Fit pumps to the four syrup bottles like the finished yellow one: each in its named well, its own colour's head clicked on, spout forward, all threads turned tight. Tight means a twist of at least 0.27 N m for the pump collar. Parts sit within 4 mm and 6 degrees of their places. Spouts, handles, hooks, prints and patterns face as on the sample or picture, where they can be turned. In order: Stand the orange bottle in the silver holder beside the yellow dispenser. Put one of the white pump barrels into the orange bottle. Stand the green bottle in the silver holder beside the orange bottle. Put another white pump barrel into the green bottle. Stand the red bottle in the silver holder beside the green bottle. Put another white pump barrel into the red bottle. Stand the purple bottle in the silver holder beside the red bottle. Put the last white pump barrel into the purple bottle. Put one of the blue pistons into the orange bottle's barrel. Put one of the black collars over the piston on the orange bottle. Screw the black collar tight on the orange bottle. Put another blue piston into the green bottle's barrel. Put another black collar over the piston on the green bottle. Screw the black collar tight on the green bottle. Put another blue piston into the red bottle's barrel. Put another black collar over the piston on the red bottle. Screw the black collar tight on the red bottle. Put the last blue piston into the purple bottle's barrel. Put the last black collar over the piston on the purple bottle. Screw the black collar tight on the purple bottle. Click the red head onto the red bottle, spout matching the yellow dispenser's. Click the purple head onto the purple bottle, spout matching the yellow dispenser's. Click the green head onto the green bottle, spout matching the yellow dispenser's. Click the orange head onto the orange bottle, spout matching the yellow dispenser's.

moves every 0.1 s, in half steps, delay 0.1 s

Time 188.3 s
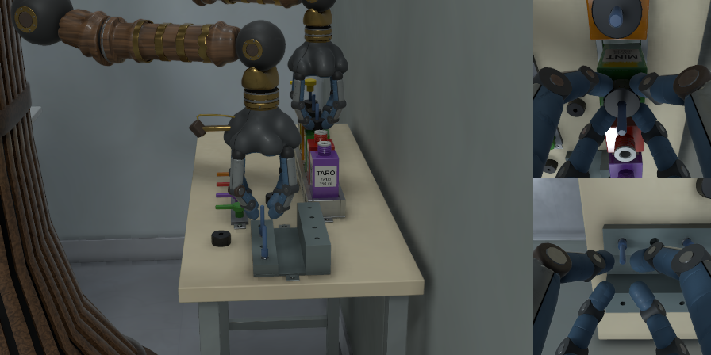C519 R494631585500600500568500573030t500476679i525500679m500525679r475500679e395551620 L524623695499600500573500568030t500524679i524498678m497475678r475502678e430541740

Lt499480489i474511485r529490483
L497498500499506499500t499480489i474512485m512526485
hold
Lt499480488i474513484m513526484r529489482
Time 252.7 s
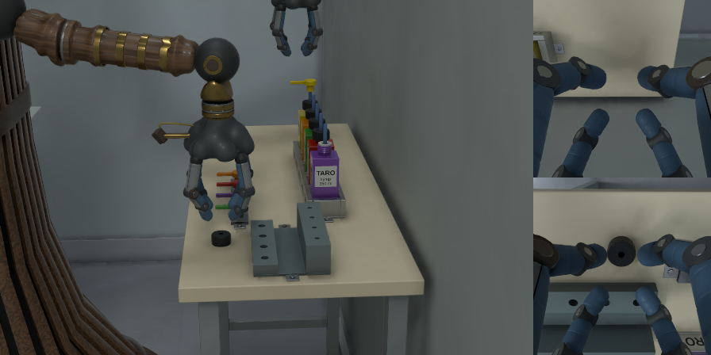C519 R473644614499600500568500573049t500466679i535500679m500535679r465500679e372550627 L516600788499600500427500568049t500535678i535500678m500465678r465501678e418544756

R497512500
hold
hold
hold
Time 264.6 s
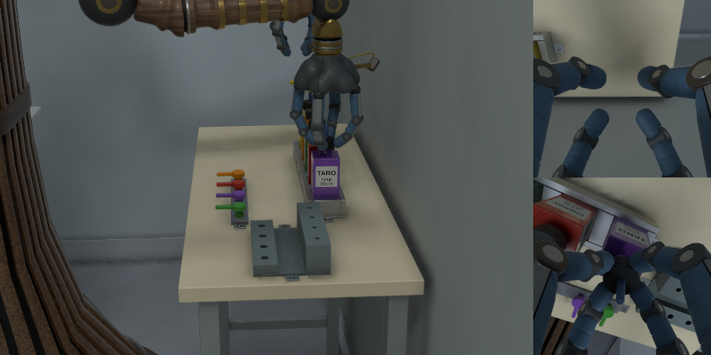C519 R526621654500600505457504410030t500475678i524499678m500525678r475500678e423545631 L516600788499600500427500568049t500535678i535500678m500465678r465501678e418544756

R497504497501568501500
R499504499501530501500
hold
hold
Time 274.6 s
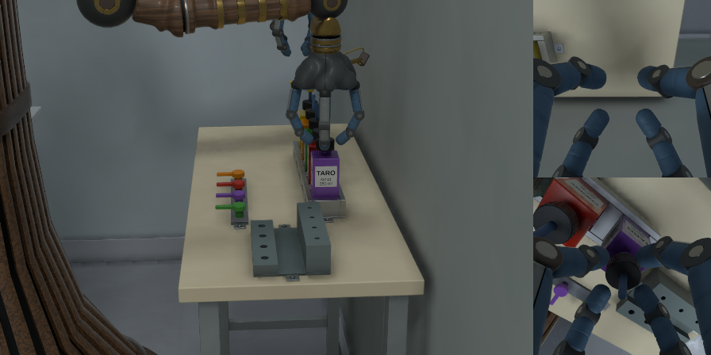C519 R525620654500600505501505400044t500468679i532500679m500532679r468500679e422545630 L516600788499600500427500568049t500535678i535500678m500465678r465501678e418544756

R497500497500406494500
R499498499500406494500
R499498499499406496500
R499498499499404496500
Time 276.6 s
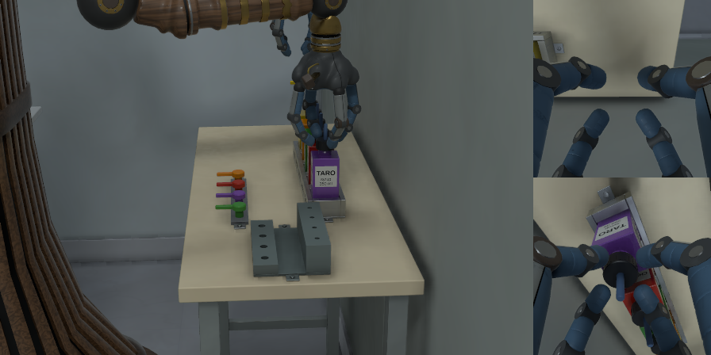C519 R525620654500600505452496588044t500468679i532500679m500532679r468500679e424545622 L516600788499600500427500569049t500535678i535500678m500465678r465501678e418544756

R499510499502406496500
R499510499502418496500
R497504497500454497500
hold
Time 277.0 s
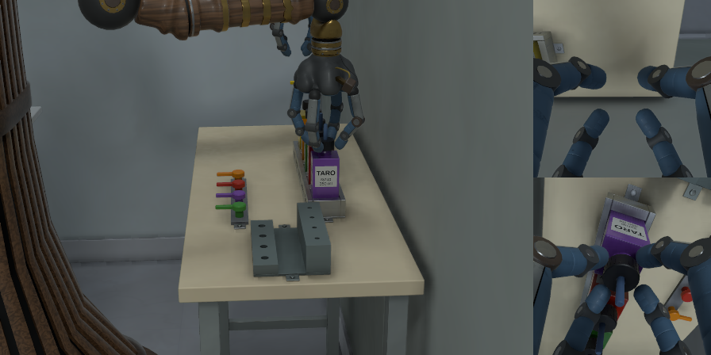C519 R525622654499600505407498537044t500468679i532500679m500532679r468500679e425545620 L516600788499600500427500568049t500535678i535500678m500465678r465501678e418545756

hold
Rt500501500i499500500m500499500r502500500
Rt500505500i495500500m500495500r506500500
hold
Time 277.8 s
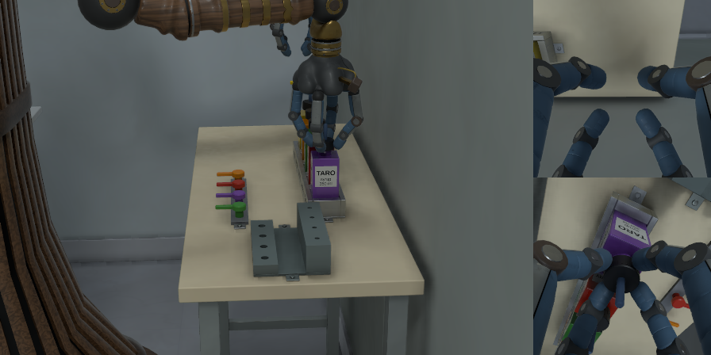C519 R525622654500600505405498531034t500472679i526500680m500525680r473500680e425545620 L516600788499600500427500568049t500535678i535500678m500465678r465501678e418544756

Rt500505498i495500497m500495497r507500497
Rt500510496i490500494m500490494r514500494
Rt500511495i488500494m500489493r516500493
hold
R499498499500528500500m500488494
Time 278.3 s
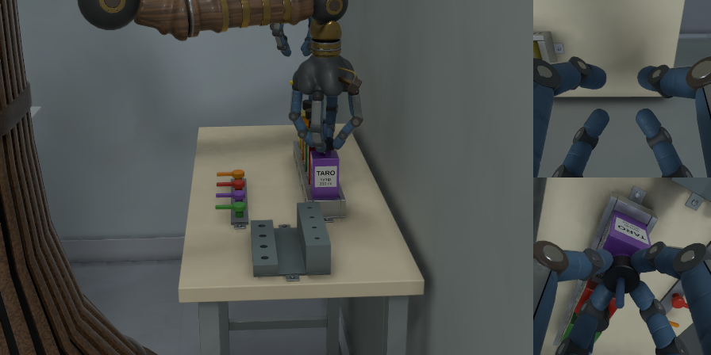C519 R525622654499600505405498531031t500474679i525500678m500524679r475500679e425545620 L516600788499600500427500569049t500535678i535500678m500465678r465501678e418545756

R499498499500568503500
R497498500500590506500i487500494m499487494r515498493
R496498498500596506500t500510495i485500492m498485492r516498492
R497498497501596504500t500512494i483500491m498483491r519498491
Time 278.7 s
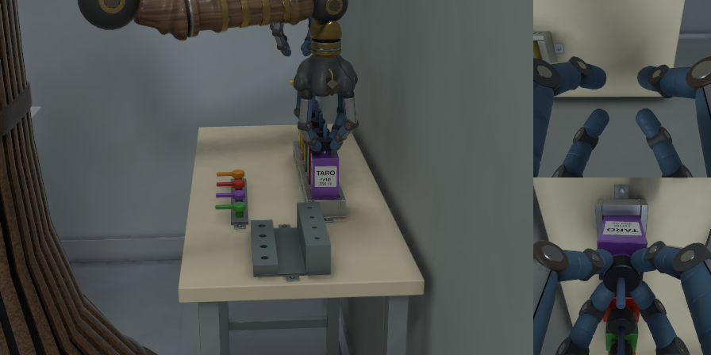C519 R525622654500600505433496574031t500474679i526500679m501524679r475501679e425545621 L516600788499600500427500568049t500535678i535500678m500465678r465501678e418545756

R497498497501596504500
R497498500500596506500i483501491
R497498500500594506500
R499498499500594506500
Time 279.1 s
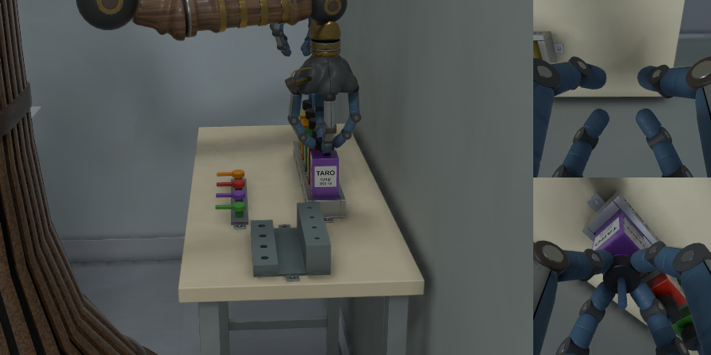C519 R525622654500600505500495600030t500474678i525500678m501524679r476501679e424545623 L516600788499600500427500568049t500535678i535500678m500465678r465501678e418545756

R497498497501596507500
R496498498501596507500
R497498500501596507500
R496498498500596506500
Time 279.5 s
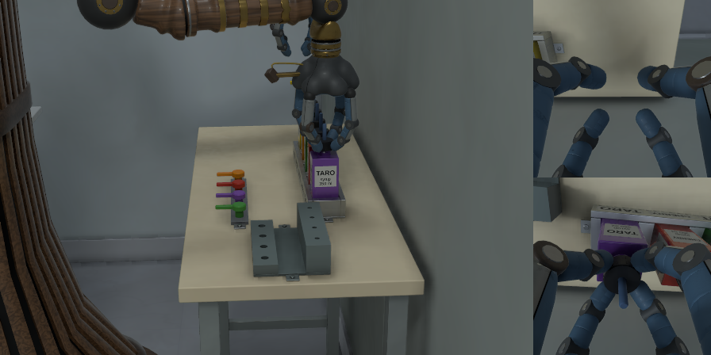C519 R525622654500600505567496574030t500474678i526500678m501524679r476501679e424545625 L516600788499600500427500569049t500535678i535500678m500465678r465501678e418545756

R496498498501596504500
R497498500503596506500i482501491r518497492
R497498500503596506500
R499498499501596507500
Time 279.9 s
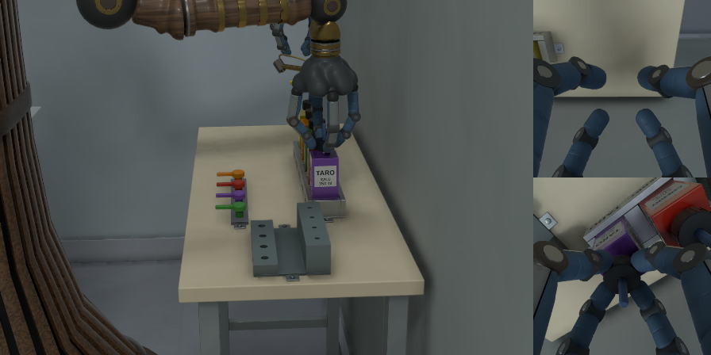C519 R525622654500600505600500501030t500474678i526500679m501524678r476501679e423545627 L516600788499600500427500569049t500535678i535500678m500465678r465501678e418545756

R497498500503594506500
R497498500501594504500
R497498500501596504500
R497498500501596504500
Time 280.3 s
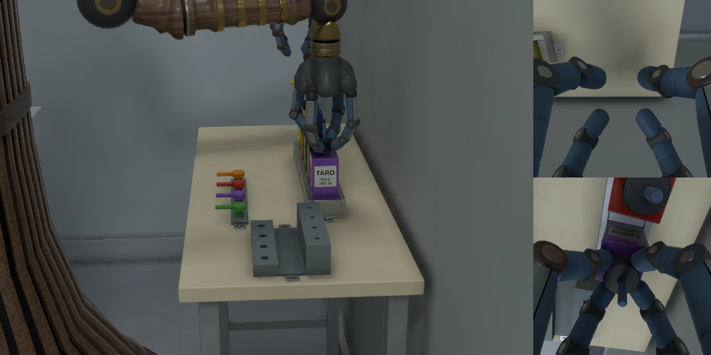C519 R525623654500600504581503441030t500474679i526500679m501524678r476501679e423545628 L516600788499600500427500569049t500535678i535500678m500465678r465501678e418545756

R497498500503596506500
R499498501503596506500i482501490m497484492r517496491
R500498500501596504500
R500498500501596504500
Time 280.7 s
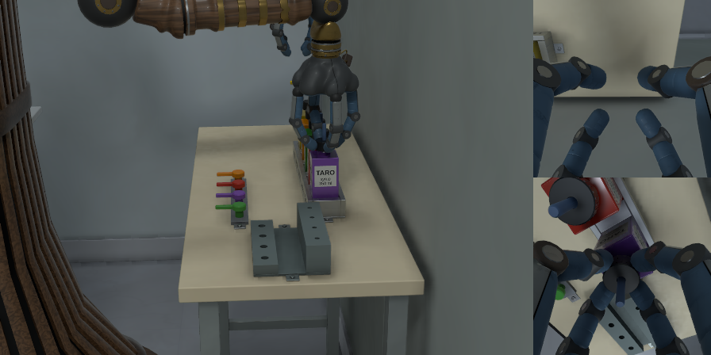C519 R525623654499600505520505402030t500473679i525500679m500523678r476500679e423545629 L516600788499600500427500569049t500535678i535500678m500465678r465501678e418545756

R499498499501596504500
R497498500500594503500
R497498500500594503500
R499498499503586503500
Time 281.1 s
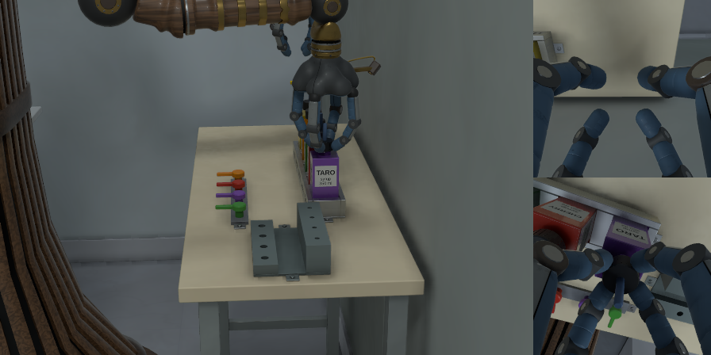C519 R525623654499600505450504413030t500473679i525500678m500523678r475499679e423545631 L516600788499600500427500568049t500535678i535500678m500465678r465501678e418545756

R499498499501552501500
hold
Rt500511495i486500493m499487494r516498492
Rt500509496i489500495m499490496r513498494
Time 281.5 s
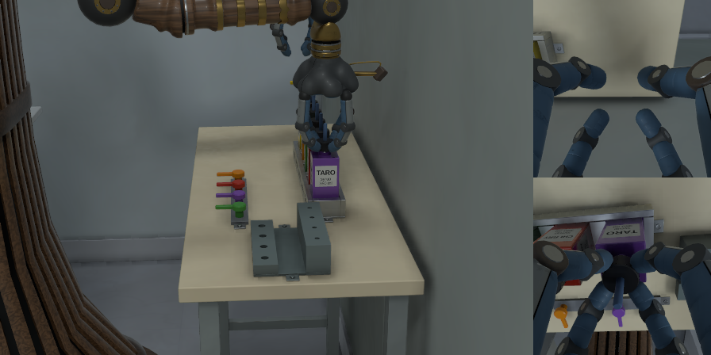C519 R525623654500600505425503434030t500473679i525500678m499523678r475499679e422545632 L516600788499600500427500568049t500535678i535500678m500465678r465501678e418545756

Rt500506497i492500496m499493497r510499496
Rt500502499i497500499m500498499r503500499
R499496499t500499500i501500500m500500499r499500500
Rm500501500
R499494499t500498499i502500499m500502499r499500499
Rt500498499i502500499r498500499
R497494500501492499500t500496500i504500500m500505500r494500500
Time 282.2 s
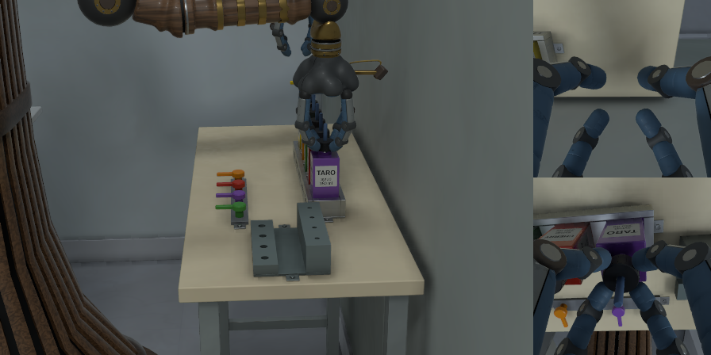C519 R525622654500600505425503433036t500471679i527500678m499526678r473499679e422545632 L516600788499600500427500568049t500535678i535500678m500465678r465501678e418545756

R496494498500456497500t500498500i504500500m500506500r495500499
R497494497499422496500i503500501m500505501r496500500
R500492497500406494500
R499492499502404496500r500501500
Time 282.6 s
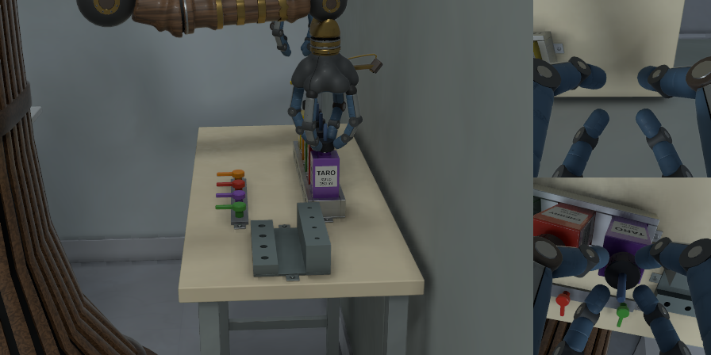C519 R525621654500600505458504409043t500468679i531500678m499532678r468499679e422545631 L516600788499600500427500568049t500535678i535500678m500465678r465501678e418544756

R497494497502404496500
R499496499500404494500
R499498499500404494500
R499498499500404494500
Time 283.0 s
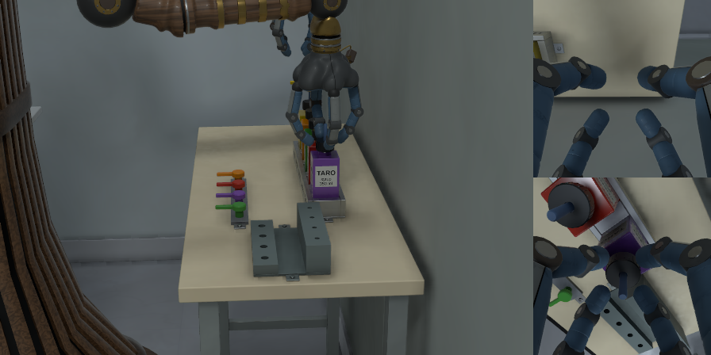C519 R525620654500600505530505405044t500469679i532500679m499532679r468500679e423545630 L516600788499600500427500569049t500535678i535500678m500465678r465501678e418544756

R497498497500404494500
R497498497500404494500
R499498499500404494500
R499498499500406494500
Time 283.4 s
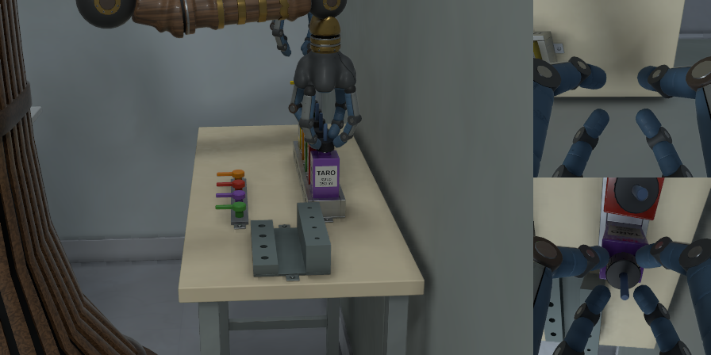C519 R525620654500600505587502450044t500469679i532500679m499532679r468500679e423545628 L516600788499600500427500569049t500535678i535500678m500465678r465501678e418544756

R499500499500406494500
R497500497500404494500
R499498499499404496500
R499498499499404496500
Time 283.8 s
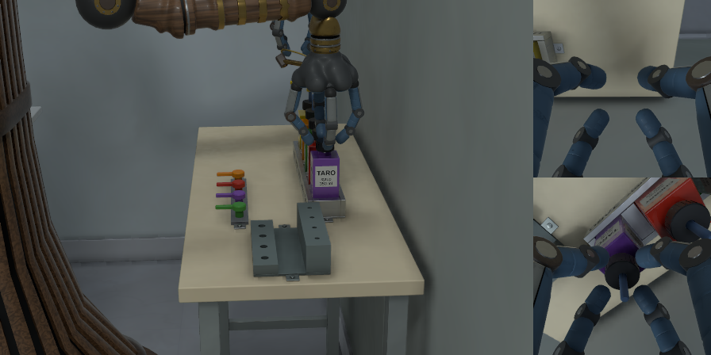C519 R525620654500600505596498529044t500469679i532500679m499532679r468500679e423545626 L516600788499600500427500569049t500535678i535500678m500465678r465501678e418545756

R499498499500404494500
R497498497500404494500
R497498497500404494500
R499498499500406494500
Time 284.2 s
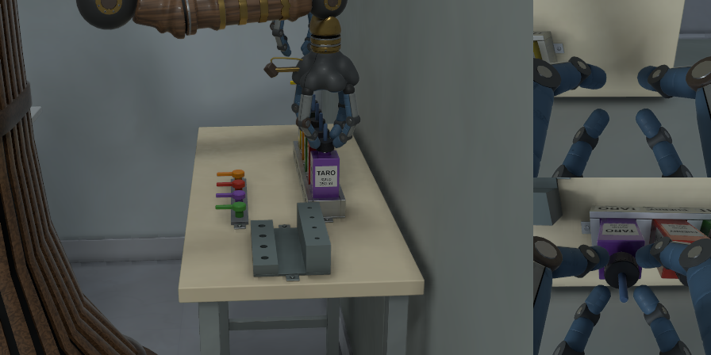C519 R525620654500600505558496581044t500469679i532500679m499532679r468500679e423545625 L516600788499600500427500569049t500535678i535500678m500465678r465501678e418544756

R499498499500406494500
R497498500500404494500
R497500497500404494500
R497500497500404494500
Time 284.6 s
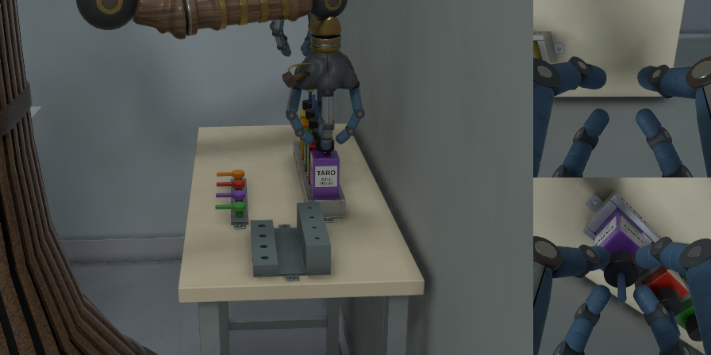C519 R525620654500600506489494599044t500469679i532500679m499532679r468500679e424545623 L516600788499600500427500568049t500535678i535500678m500465678r465501678e418544756

R499502499500404494500
R497504500500404494500
R497506500500404494500
R497508497500406494500
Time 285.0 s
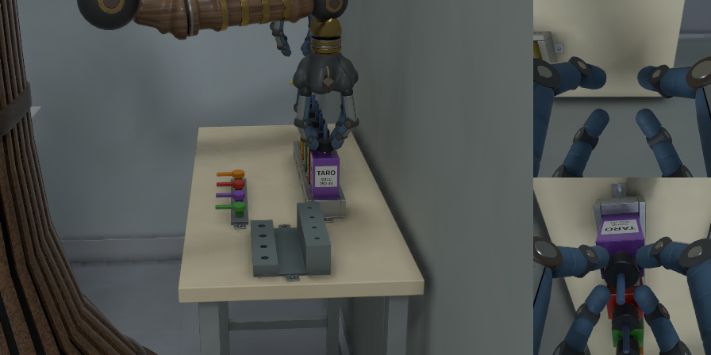C519 R525621654500600506425496566044t500469679i532500679m499532679r468500679e425545621 L516600788499600500427500568049t500535678i535500678m500465678r465501678e418544756

R497508497500420494500
R497504497500456497500
hold
hold
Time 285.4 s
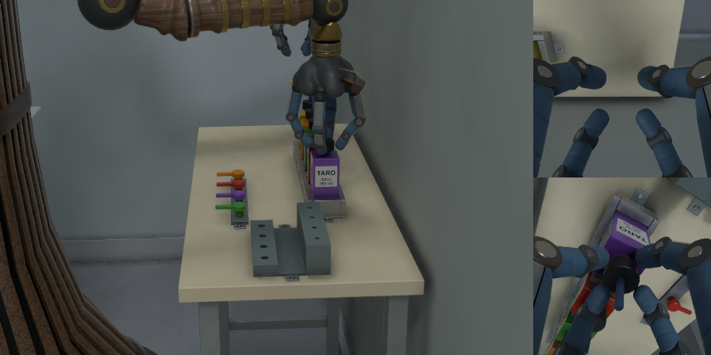C519 R525623654500600506403498525044t500469679i532500679m499532679r468500679e425545620 L516600788499600500427500568049t500535678i535500678m500465678r465501678e418545756

Rt500501500i498500500m501499500r501500500
Rt500504500i495500500m501495500r505500500
hold
Rt500504500i495500500m500495500r505500500
Rt500504500i495500500m500495500r505500500
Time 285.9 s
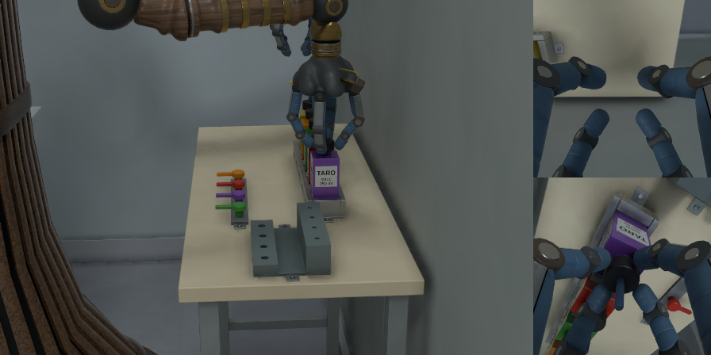C519 R525623654500600506403498525038t500472679i528500679m500529679r471500679e425545620 L516600788499600500427500569049t500535678i535500678m500465678r465501678e418545756

Rt500499500i495500500m500495500r505500500
Rt500499500i499500500m500498500r500499500
Rt500505497i492500496m500493496r508500496
Rt500512494i484500491m500485491r516500491
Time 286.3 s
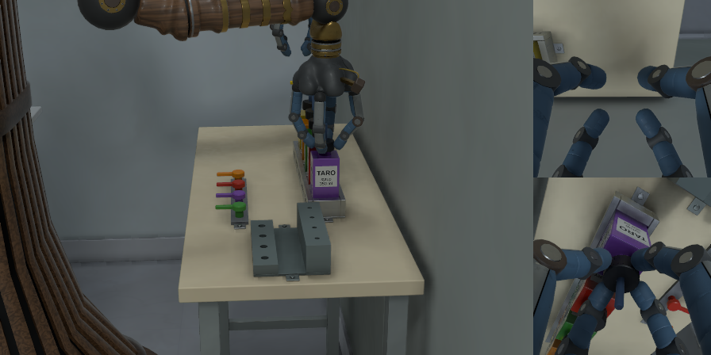C519 R525622654500600506403498526035t500472679i526500680m500526680r473500680e425545620 L516600788499600500427500569049t500535678i535500678m500465678r465501678e418544756

R499500499t500517492i477500487m500478487r523500487
R499498499500502500500t500515493
R499498499500534500500m500480489
R497498500500572503500
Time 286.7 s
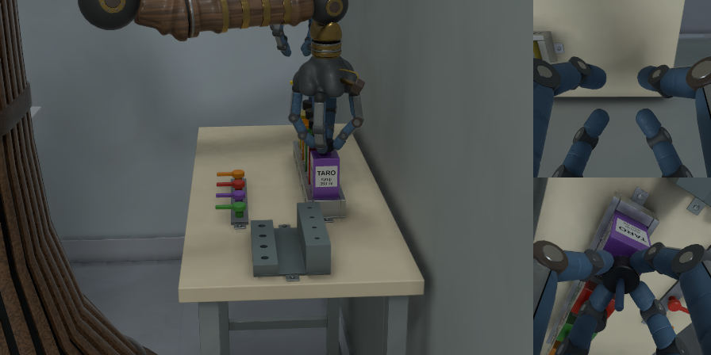C519 R525623654500600506404498530030t500474678i524500678m501524678r474501678e425545620 L516600788499600500427500569049t500535678i535500678m500465678r465501678e418545756

R497498500500592506500r521499489
R499498499500596506500
R499498499501596504500
R497498500501598504500
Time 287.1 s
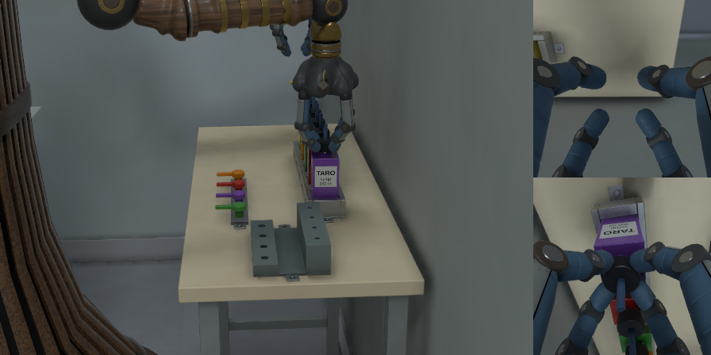C519 R525623654500600505445496583030t500475678i525500679m501524678r475501678e425545622 L516600788499600500427500569049t500535678i535500678m500465678r465501678e418545756

R497498500501598507500
R497498500501596507500
R499498499501596507500i478502488m498479489r521498489
R496498498503596506500
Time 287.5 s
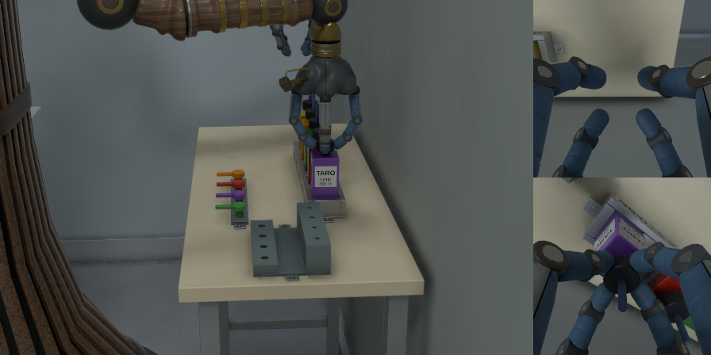C519 R525623654500600505516495599030t500475678i525500679m501524678r475501678e424545623 L516600788499600500427500569049t500535678i535500678m500465678r465501678e418545756

R496498498501596504500
R497498500500598506500
R499498499501598507500
R499498499503596506500
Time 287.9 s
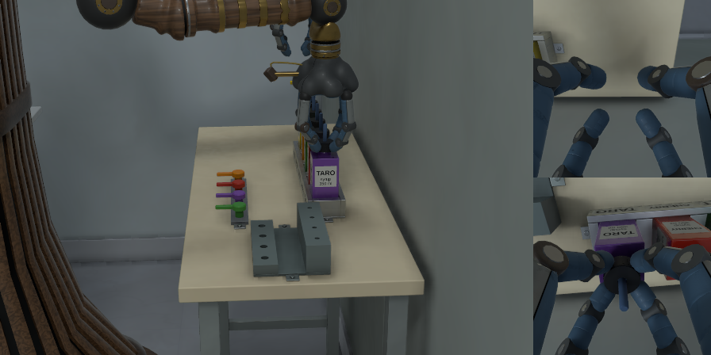C519 R525623654500600505584497554030t500475678i525500679m501525678r475501678e424545625 L516600788499600500427500568049t500535678i535500678m500465678r465501678e418545756

R499498499503596506500i477502487m497479488r520497490
R499498499503596506500
R499498499501596504500
R497498500501598504500
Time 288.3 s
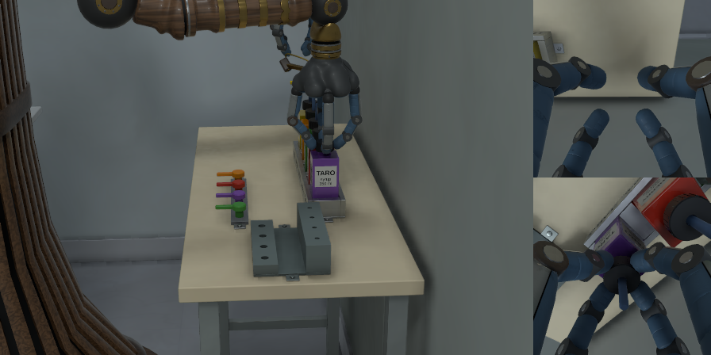C519 R525623654500600505600500493030t500475678i525500679m501524678r475501678e423545627 L516600788499600500427500569049t500535678i535500678m500465678r465501678e418545756

R497498500503598506500
R499498499503594506500
R499498499501576504500
R497498500501556501500m498480490r519498491
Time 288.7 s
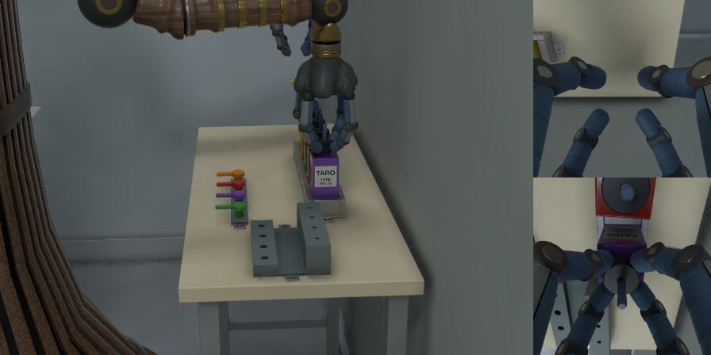C519 R525623654500600505566504425030t500474678i525500679m501524678r475500678e423545629 L516600788499600500427500569049t500535678i535500678m500465678r465501678e418545756

R497498500501548501500
R497498500503548503500
R497498500503548503500
R497498500501548501500
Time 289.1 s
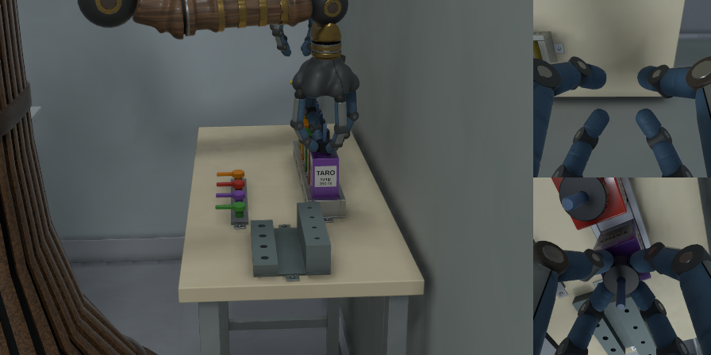C519 R525623654500600505534505406030t500474678i525500679m501524678r475500678e423545629 L516600788499600500427500569049t500535678i535500678m500465678r465501678e418545756

R497498500501548501500
R499498499501548501500
R499498499501548501500
R497498500501548501500t501515492i477504486m496481490
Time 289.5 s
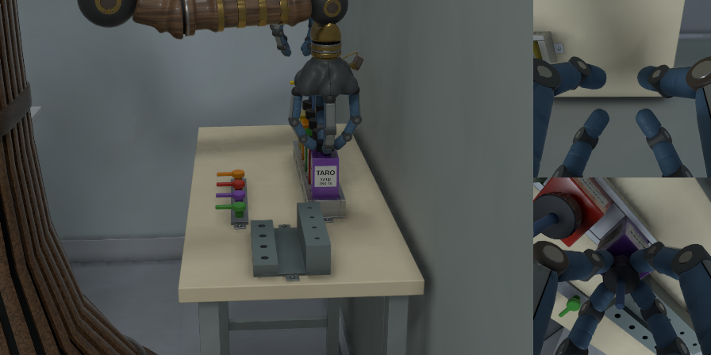C519 R525623654500600505503505400030t500474678i525499679m502524678r475501678e423545630 L516600788499600500427500569049t500535678i535500678m500465678r465501678e418545756

R497498500501548501500
R497498500501548501500
R497498500501548501500t501515492i477506487m493481490r518494491
R499498499501548501500t501515492i476508487m491481490r517492491
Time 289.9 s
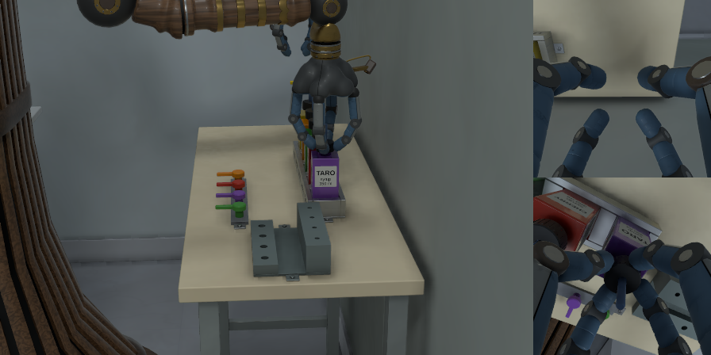C519 R525623654500600505467505406030t500475678i526497679m505524678r477504678e422545631 L516600788499600500427500568049t500535678i535500678m500465678r465501678e418545756

R499498499501538501500t501515492i476510486m489481490r516490491
R499498499500496500500t501515492m487481490r516489492
Rt501515492i476512486m486481490r515488492
hold
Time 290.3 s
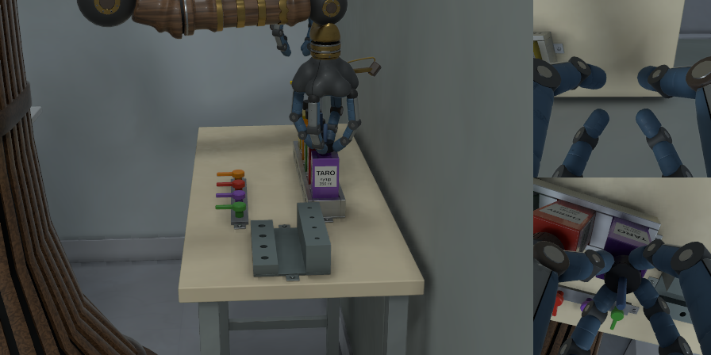C519 R525623654500600505458504409030t500475678i526498679m505524678r477504678e422545631 L516600788499600500427500568049t500535678i535500678m500465678r465501678e418544756

hold
Rt501515492i476511486r517488491
Rt501513493i479509488m491484492r515491492
Rt500505497i491504496m496493497r506496497
R497496500t500499500i501500500m500501500r499500500
Rt500499500
R497496500t500498500i501501500m499502500r498499500
R497496497t500498500i501501500m499502500r498499500
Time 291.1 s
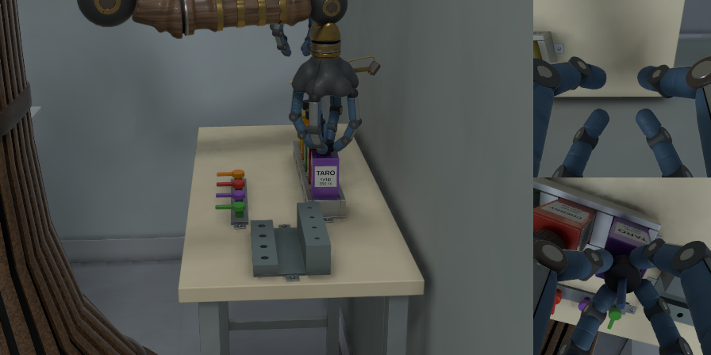C519 R525623654500600505458504409033t500473679i528497679m506526678r475504678e422545631 L516600788499600500427500569049t500535678i535500678m500465678r465501678e418545756

R497494497t500496500i504501500m498504500r495499500
R497484497t500496500i506502499m496506500r494498500
R497472497t500496500i504502499
R499454499r496498500
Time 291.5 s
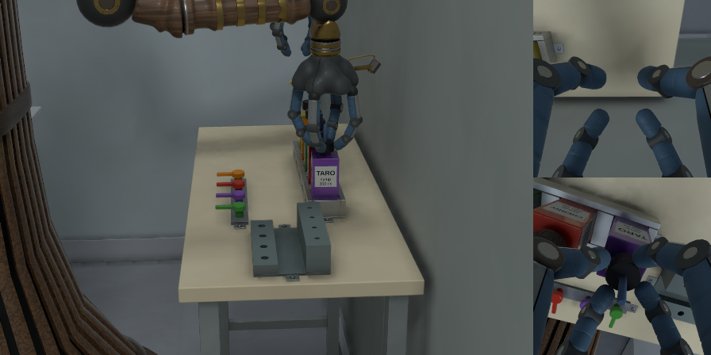C519 R525621654500600505457505410042t500469679i532499679m503531678r470502678e422545631 L516600788499600500427500568049t500535678i535500678m500465678r465501678e418544756

R497438500m498501500
R493438501500488500500
R486448505499470499500r500499500
R467474514499450499500
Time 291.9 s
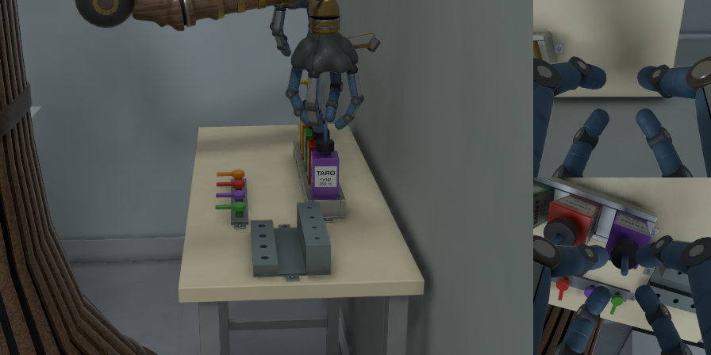C519 R525610654500600505460505408046t500467679i533500679m501533678r467501678e421545631 L516600788499600500427500568049t500535678i535500678m500465678r465501678e418544756

R445500526499434499500
R429518532497418497500
R426524535499406496500
R426526535500400497500
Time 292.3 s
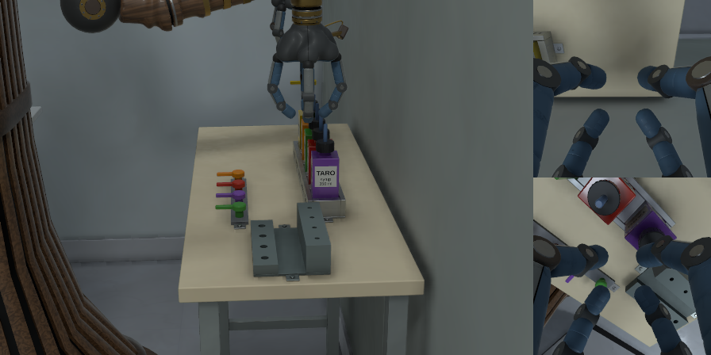C519 R514608660501600504508504400046t500467679i533500679m500533678r467500678e413548629 L516600788499600500427500569049t500535678i535500678m500465678r465501678e418545756

R429526535499400499500
R433530533499400499500
R435530532500400497500
R436534531499400499500
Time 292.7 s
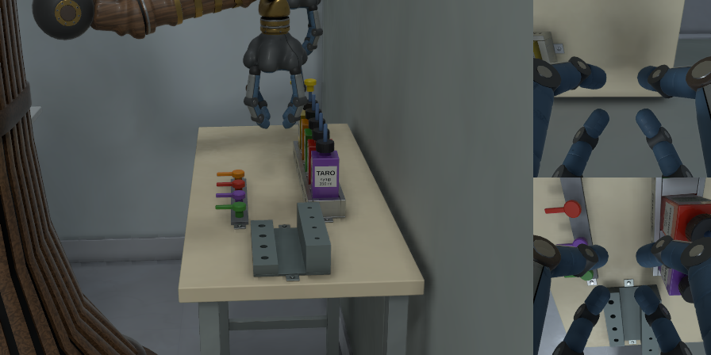C519 R499614668500600503575502434046t500467679i533500679m500533678r467500678e402550626 L516600788499600500427500568049t500535678i535500678m500465678r465501678e418544756

R436538531497400497500
R440544530499402499500
R446552524499406499500
R462558518499414499500
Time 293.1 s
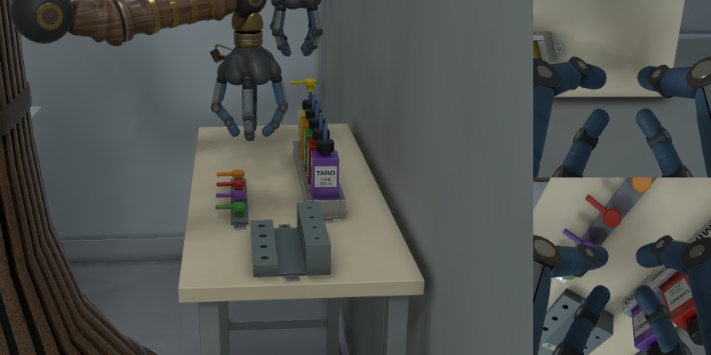C519 R486623675500600501600500504046t500467679i533500679m500533678r467500678e394551624 L516600788499600500427500569049t500535678i535500678m500465678r465501678e418544756

R475562509500424500500
R489556502500440500500
R497548500500452500500
R499534499500466500500
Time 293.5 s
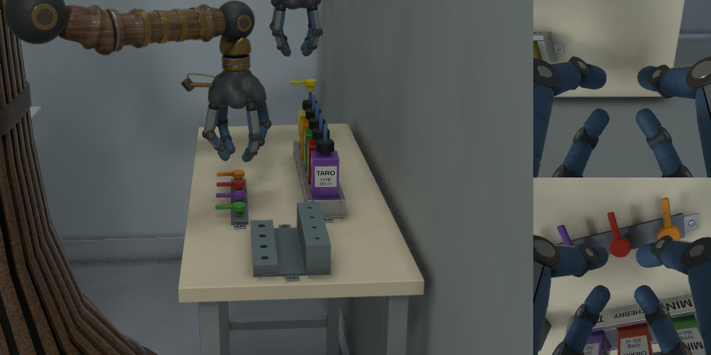C519 R480636678500600500581500558046t500467679i533500679m500533678r467500678e392551623 L516600788499600500427500568049t500535678i535500678m500465678r465501678e418544756

R497522497501480499500
R497512497501490499500
hold
hold
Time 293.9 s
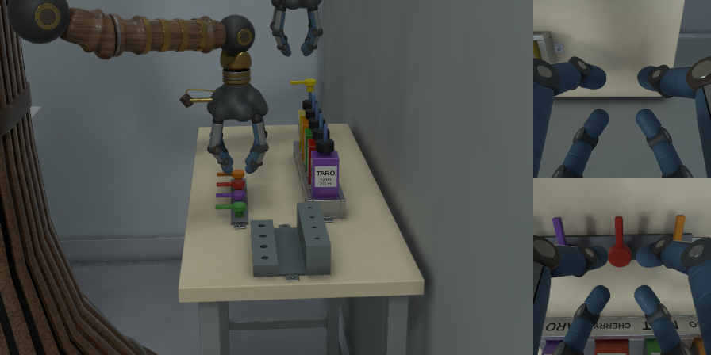C519 R480642678500600501569499572046t500467679i533500679m500533678r467500678e393551623 L516600788499600500427500569049t500535678i535500678m500465678r465501678e418544756

hold
R496510496
R493524495499498501500
R493534495
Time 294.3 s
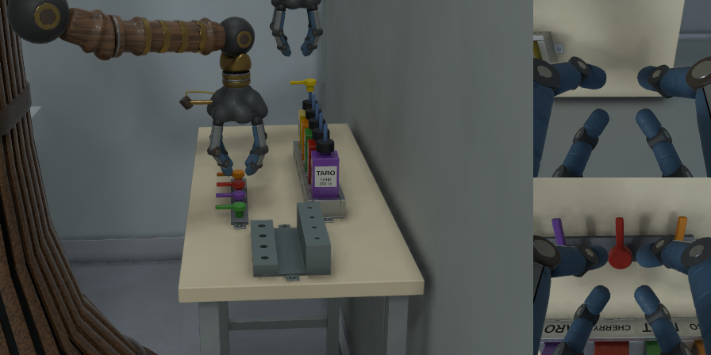C519 R480644678500600500569500573046t500467679i533500679m500533678r467500678e393551623 L516600788499600500427500569049t500535678i535500678m500465678r465501678e418544756

R497536497
R497530497
R499520499
R499510499
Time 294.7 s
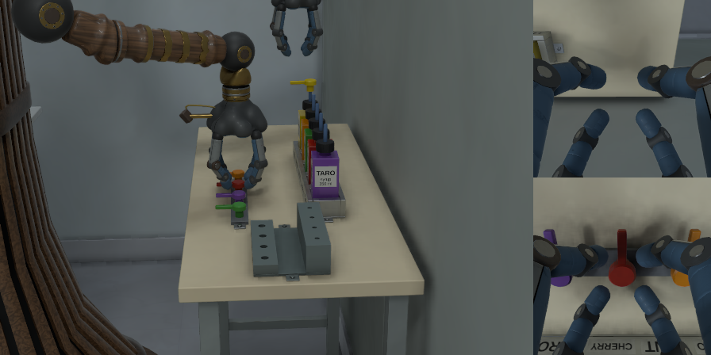C519 R479651677499600500568501573046t500467679i533500679m500533678r467500678e394551624 L516600788499600500427500568049t500535678i535500678m500465678r465501678e418544756

hold
hold
R499498499500500497500t500502500i498500500m500499500r501500500
Rt500504500i496500500m500496500r503500500
